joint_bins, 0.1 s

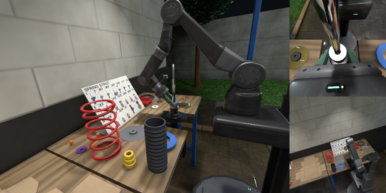R joints -6 54 89 0 82 0, 407 -32 115, -70 -8 -71, -11 99 0, 58. Torso joints 518. Base. Camera 164 751 418, 47 -83 -30, -88 -47 -8

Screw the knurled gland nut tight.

136 127 127 141 128 140 110 128 128 128 128
